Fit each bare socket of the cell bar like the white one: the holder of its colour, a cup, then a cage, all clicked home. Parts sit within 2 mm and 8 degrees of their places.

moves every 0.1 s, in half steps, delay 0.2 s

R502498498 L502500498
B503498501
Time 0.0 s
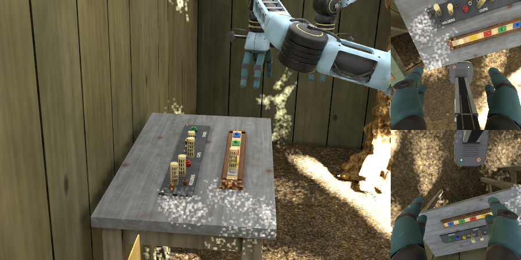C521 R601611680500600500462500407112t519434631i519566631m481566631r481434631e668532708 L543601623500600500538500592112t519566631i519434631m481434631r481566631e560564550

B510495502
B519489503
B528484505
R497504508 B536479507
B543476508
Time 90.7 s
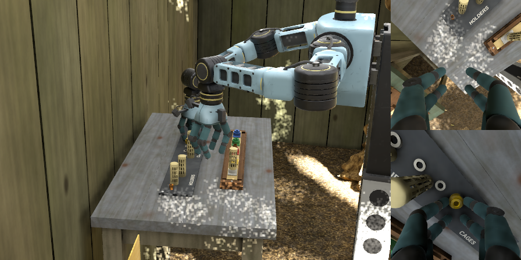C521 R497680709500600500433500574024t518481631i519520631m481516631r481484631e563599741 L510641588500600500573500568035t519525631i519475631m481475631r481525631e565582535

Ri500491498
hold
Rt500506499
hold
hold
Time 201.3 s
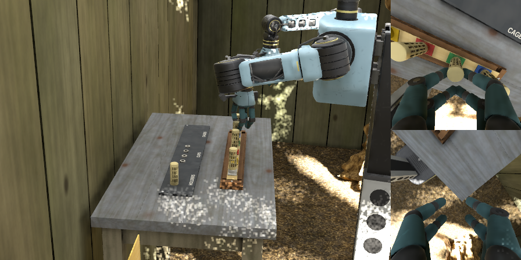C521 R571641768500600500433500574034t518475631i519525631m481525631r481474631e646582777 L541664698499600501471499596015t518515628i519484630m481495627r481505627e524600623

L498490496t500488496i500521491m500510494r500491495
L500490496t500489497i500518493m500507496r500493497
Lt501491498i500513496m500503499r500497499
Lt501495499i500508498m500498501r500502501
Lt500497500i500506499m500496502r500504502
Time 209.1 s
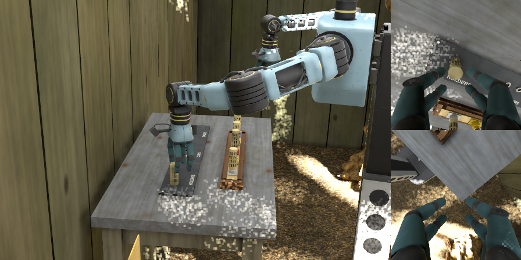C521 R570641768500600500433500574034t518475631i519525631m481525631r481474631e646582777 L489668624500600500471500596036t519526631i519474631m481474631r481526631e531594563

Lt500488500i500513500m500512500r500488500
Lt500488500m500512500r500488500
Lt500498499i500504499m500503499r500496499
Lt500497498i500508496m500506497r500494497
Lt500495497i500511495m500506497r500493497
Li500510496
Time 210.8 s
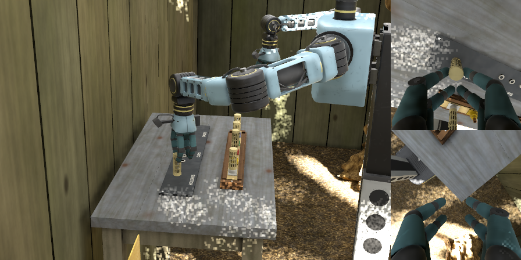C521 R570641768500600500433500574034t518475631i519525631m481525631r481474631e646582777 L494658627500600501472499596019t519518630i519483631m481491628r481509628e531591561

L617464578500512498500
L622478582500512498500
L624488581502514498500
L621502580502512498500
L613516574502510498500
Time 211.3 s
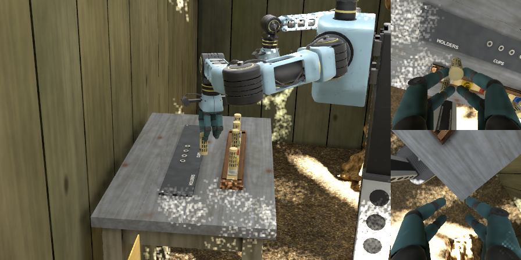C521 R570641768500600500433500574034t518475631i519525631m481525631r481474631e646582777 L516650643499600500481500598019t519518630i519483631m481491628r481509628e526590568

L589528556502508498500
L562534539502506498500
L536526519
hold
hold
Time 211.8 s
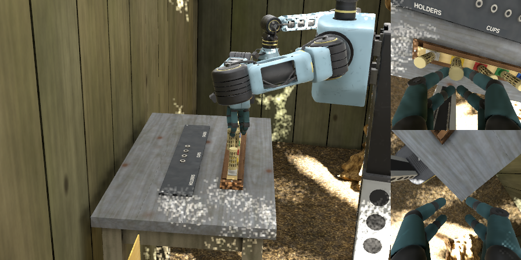C521 R570642768500600500433500574034t518475631i519525631m481525631r481474631e646582777 L534653655500600500487500599019t519518630i519483631m481491628r481509628e522594579

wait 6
L500500496
hold
hold
L502500498
hold
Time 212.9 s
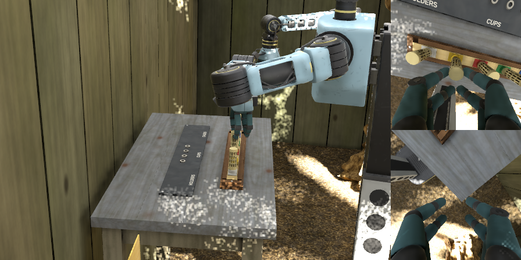C521 R570642768500600500433500574034t518475631i519525631m481525631r481474631e646582777 L536655656501600501487499599019t519518630i519483631m481491628r481509628e522595580

L502500498
hold
L502502498
L502506496498500500500
L502512496
L502514496
L502514498
L502514498
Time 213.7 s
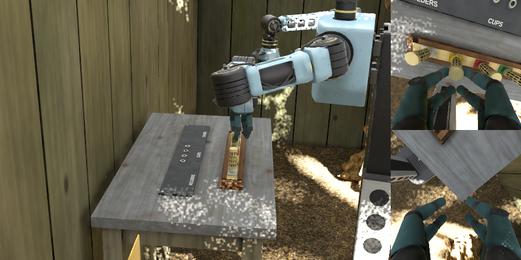C521 R570642768500600500433500574034t518475631i519525631m481525631r481474631e646582777 L536657656501600500487500599019t519518630i519483631m481491628r481509628e522596580

L502512498
L502512498
L502512498e498496502
L502514498e498498502
hold
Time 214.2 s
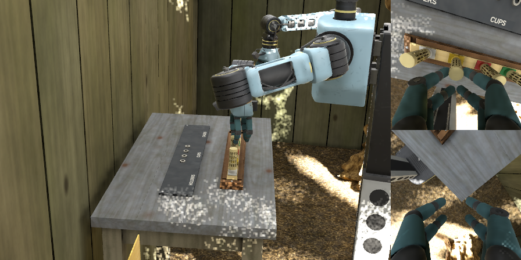C521 R570642768500600500433500574034t518475631i519525631m481525631r481474631e646582777 L536659656501600500487500599019t519518630i519483631m481491628r481509628e522597581

L500506498
hold
hold
L502502496t500491497i500514495m500505498r500495497
L502504496t500480491i500530485m500520489r500480488
L502506498t500469483i500544469m500533475r500467474
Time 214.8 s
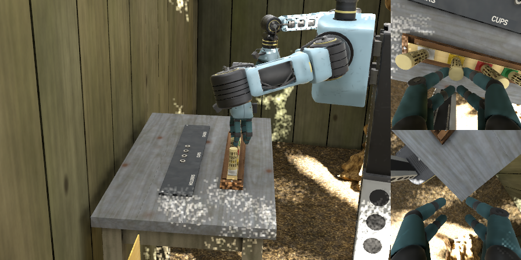C521 R570642768500600500433500574034t518475631i519525631m481525631r481474631e646583777 L536661656501600500487500599019t519518630i519483631m481491628r481509628e522597581

L502508498t500467480i500547463m500534471r500466471
L502510498t500467480i500547462r500466471
L502512498
L502516498t500468481
L500518498
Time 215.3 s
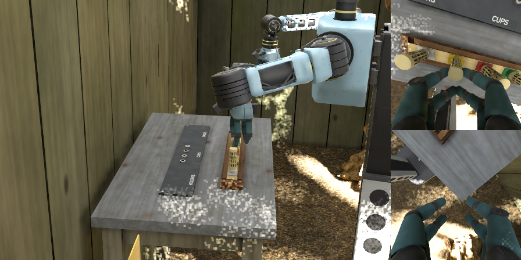C521 R571641768500600500433500574034t518475631i519525631m481525631r481474631e646583777 L536662656500600500487500599016t519516629i519483631m481496626r481505626e522597581

L500522496
L500522496
L500524496
L500526496
hold
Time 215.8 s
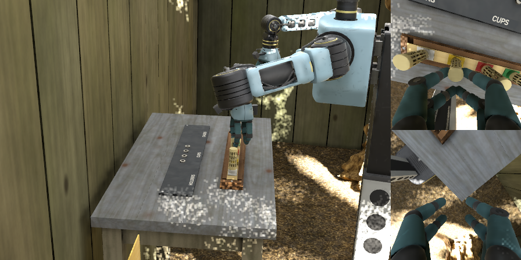C521 R571642768500600500433500574034t518475631i519525631m481525631r481474631e646582777 L536662656499600500487500599016t519516629i519484630m481496626r481505626e522597581

hold
hold
L500514496t500472485i500543470m500528478r500472478
L500504496t500478490i500537479m500521486r500478486
L500496496t500483494i500529486m500514492r500485492
L500490496t500486495i500524489m500509495r500490495
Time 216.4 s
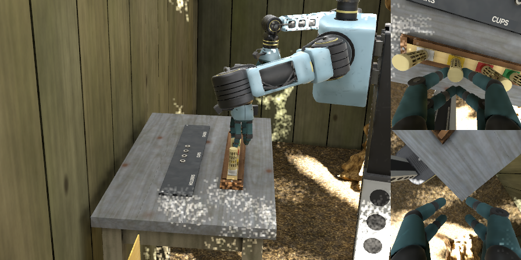C521 R571642768500600500433500574034t518475631i519525631m481525631r481474631e646583777 L536662656498600500487500599016t519515629i519483630m481496626r481505626e522597581

L502490498t500488497i500521492m500506497r500493497
L502490498t500489497i500518493m500505498r500495498
L504492498t500490497i500517494m500503499r500496499
Li500516494m500502499r500497499
Lt500491497i500515495m500502499r500498499
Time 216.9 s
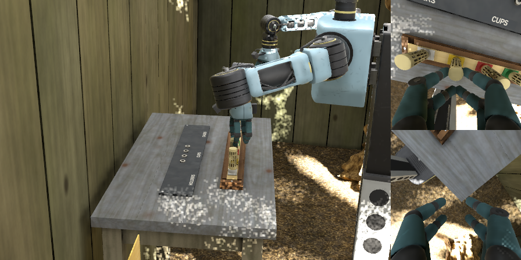C521 R570642768500600500433500574034t518475631i519525631m481525631r481474631e646583777 L536661656501600500487500599018t519517630i519483631m481494627r481506627e522597581

Li500514495m500501499
Lt500492497r500499499
Li500513495
Lm500501500
Lt500492498r500499500
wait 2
Li500512496
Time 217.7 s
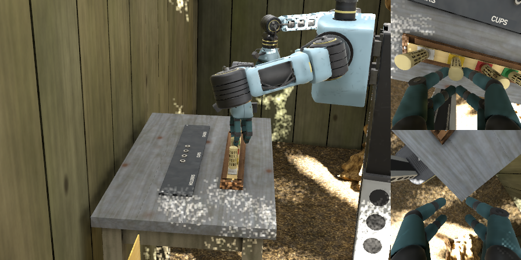C521 R570641768500600500433500574034t518475631i519525631m481525631r481474631e646583777 L536661656501600500487500599019t519517631i519482631m481493628r481507628e522597581

L502500496
L502502496
L502504496
L502506496
hold
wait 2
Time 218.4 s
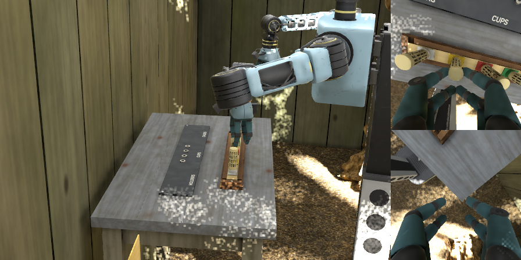C521 R570642768500600500433500574034t518475631i519525631m481525631r481474631e646583777 L536661656501600500487500599019t519517631i519482631m481493628r481507628e522597581

Lt500496499i500506498m500501500r500499500
Lt500501500i500501500m500499500r500499500
Lt500502500i500498500m500498500r500502500
Lt500504500i500496500m500496500r500505500
Lt500507500i500493500m500489501r500512501
Lt500507500m500487502r500513502
Lt500503500i500497499m500488502r500511502
Li500499500m500492502r500508502
hold
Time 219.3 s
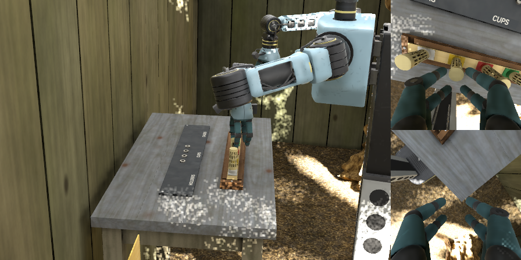C521 R570642768500600500433500574034t518475631i519525631m481525631r481474631e646583777 L536662656501600500487500599034t519525631i519476632m481483629r481518629e522597581

Lm500497501
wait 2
L502478498t500512500i500488499m500487500r500513500
L502454498t500515500i500485499m500484500r500517500
L504416496r500515500
L509388489i500492500
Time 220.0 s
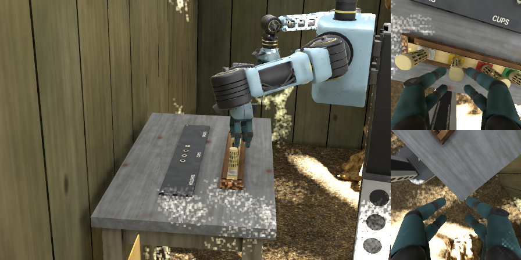C521 R570642768500600500433500574034t518475631i519525631m481525631r481474631e646583777 L536660656501600500487500599043t519530631i519471631m481472631r481528631e522596581

L518372476m500496500
L529372463
L543398446
L553430435498500500500
L549474441
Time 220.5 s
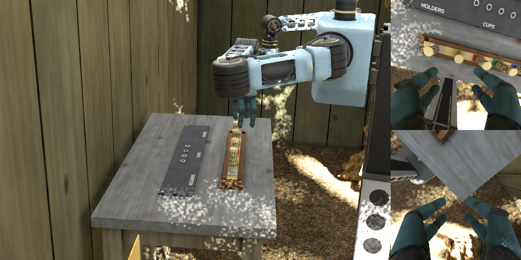C521 R570642768500600500433500574034t518475631i519525631m481525631r481474631e646583777 L538640653500600501487499599063t519540631i519460631m481461631r481539631e522588578

L533502459
hold
hold
L504502496
hold
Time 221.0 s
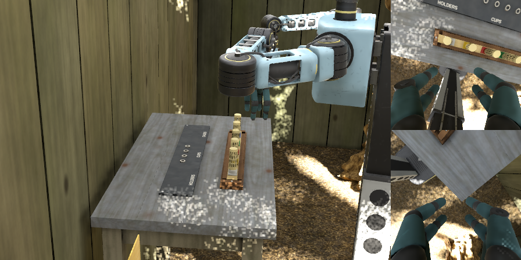C521 R570641768500600500433500574034t518475631i519525631m481525631r481474631e646583777 L546633643500600500487500599063t519540631i519460631m481460631r481540631e525585570

hold
hold
hold
hold
hold
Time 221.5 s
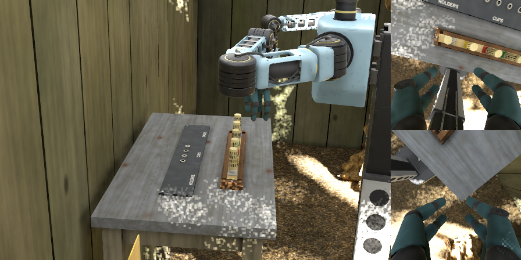C521 R570641768500600500433500574034t518475631i519525631m481525631r481474631e646583777 L546633643500600500487500599063t519540631i519460631m481460631r481540631e525585570

hold
hold
hold
hold
hold
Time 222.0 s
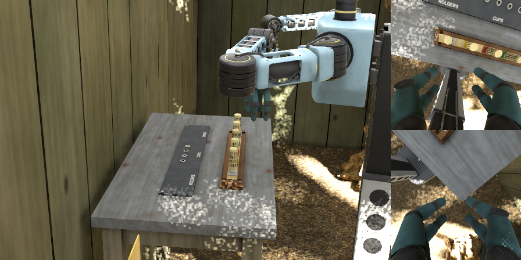C521 R570642768500600500433500574034t518475631i519525631m481525631r481474631e646583777 L546633643500600500487500599063t519540631i519460631m481460631r481540631e525585570

done
